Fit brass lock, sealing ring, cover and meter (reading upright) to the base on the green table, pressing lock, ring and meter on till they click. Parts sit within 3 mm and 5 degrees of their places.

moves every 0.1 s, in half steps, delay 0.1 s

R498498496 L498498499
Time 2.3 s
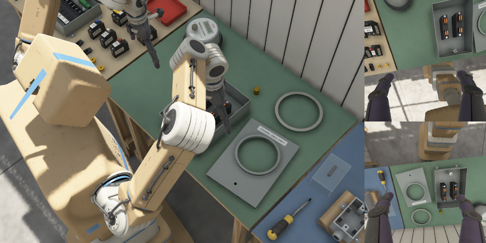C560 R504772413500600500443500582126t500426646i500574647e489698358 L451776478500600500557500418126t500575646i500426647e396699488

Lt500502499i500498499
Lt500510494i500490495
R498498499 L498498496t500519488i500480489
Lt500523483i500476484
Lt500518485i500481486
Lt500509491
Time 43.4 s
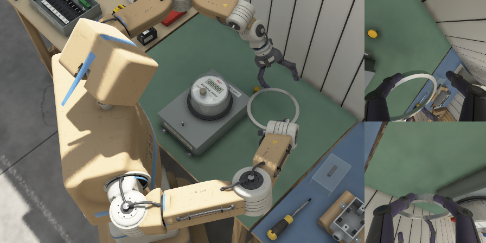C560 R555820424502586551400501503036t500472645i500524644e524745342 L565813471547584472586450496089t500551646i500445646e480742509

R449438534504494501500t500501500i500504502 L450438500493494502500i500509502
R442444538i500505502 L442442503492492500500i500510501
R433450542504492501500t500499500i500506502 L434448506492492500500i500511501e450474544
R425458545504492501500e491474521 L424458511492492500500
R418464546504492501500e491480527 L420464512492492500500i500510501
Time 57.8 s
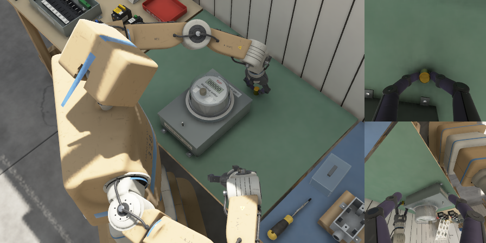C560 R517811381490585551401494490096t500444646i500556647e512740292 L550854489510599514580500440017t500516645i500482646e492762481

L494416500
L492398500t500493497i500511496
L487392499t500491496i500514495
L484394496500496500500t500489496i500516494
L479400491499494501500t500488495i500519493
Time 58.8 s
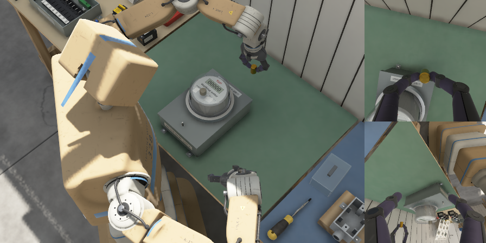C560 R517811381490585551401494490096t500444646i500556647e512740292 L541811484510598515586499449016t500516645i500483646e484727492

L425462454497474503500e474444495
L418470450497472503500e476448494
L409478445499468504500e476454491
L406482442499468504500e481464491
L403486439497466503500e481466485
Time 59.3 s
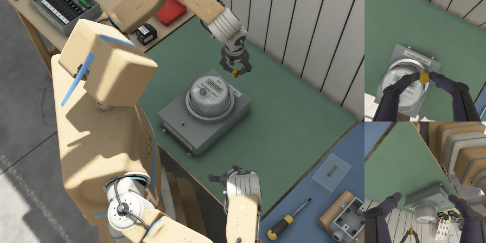C560 R517811381490585551401494490096t500444646i500556647e512740292 L521803472506599516596499471016t500516645i500483646e477714492

L402486438499466501500e484470485
L403488439500466503500e489476479
L405490438500466503500e489474473
L411498443499468504500e494480472
L416506449499472504500
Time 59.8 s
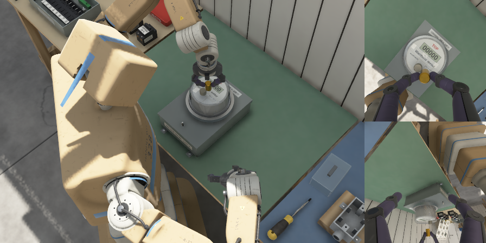C560 R517811381490585551401494490096t500444646i500556647e512740292 L498801456501599517600499499016t500516645i500483646e472707487

L429518455500476503500
L439530462500478503500
L451538470500482503500
L461542477499486501500
L470548482499490501500
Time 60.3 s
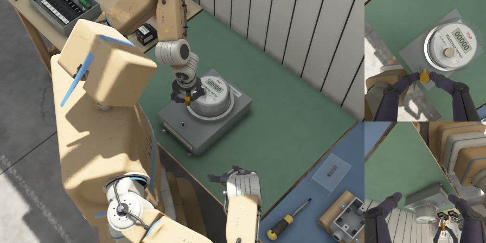C560 R517811381490585551401494490096t500444646i500556647e512740292 L483807447497598518598500518016t500516645i500483646e477710480

L476556488500494500500
L483562492500496500500
L489566495
L493560499
L494546500499498499500
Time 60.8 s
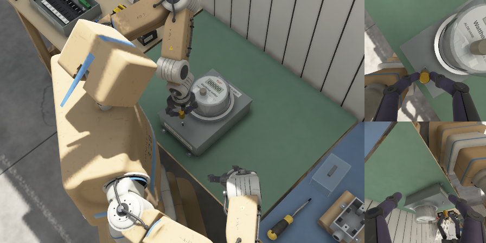C560 R517811381490585551401494490096t500444646i500556647e512740293 L478823444495598517597501522016t500516645i500483646e486723474

L496524502
hold
hold
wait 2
L499498501
L500498500
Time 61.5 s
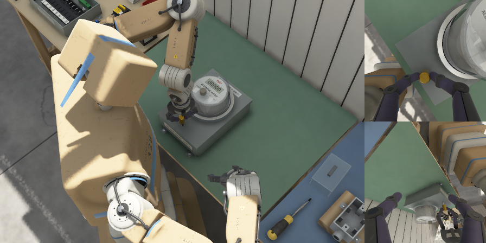C560 R517811381490585551401494490096t500444646i500556647e512740292 L478828444496598517597500523016t500516645i500483646e487725473

L500498500
L499498501
hold
hold
L497510503499500501500
L497522503
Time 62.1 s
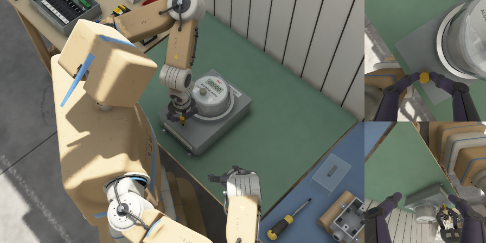C560 R517811381490585551401494490096t500444646i500556647e512740292 L479828444496598517597500523016t500516645i500483646e487726474

L497524503
L497520500500500500500
L497512500
hold
hold
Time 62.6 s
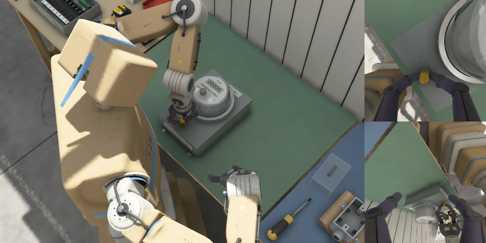C560 R517811381490585551401494490096t500444646i500556647e512740293 L479834444494598517597502523016t500515645i500483646e489730473

hold
Lt500476487i500536479
Lt500466478i500548464
L497502503t500465478i500549463
L497508503t500465478i500549462
L497512500t500466478
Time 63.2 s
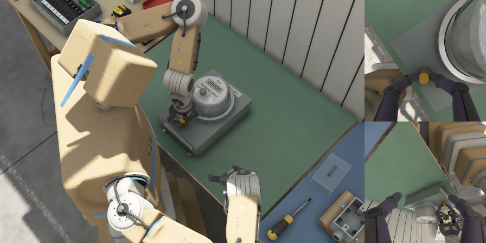C560 R517811381490585551401494490096t500444646i500556647e512740292 L479834444495598516597501523014t500514644i500483645e489731473

L497514500
L497516500
L497516500
hold
Lt500469481i500546465
